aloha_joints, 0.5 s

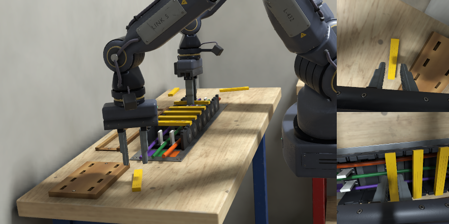R joints -23 36 -9 102 -12 47 24, 452 -88 64, 0 10 -99, 1 99 10, 17. L joints 37 28 22 96 -36 56 -70, 451 388 55, 0 0 -100, 95 32 0, 29. Torso joints 504. Base. Camera 42 1360 421, 31 -92 -25, -95 -30 -8
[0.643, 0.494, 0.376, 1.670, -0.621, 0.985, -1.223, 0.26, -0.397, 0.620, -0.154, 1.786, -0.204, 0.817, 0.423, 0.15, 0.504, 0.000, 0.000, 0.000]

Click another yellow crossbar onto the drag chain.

[0.641, 0.497, 0.376, 1.665, -0.622, 0.988, -1.222, 0.26, -0.478, 0.687, -0.209, 1.767, -0.278, 0.828, 0.521, 0.00, 0.504, 0.000, 0.000, 0.000]
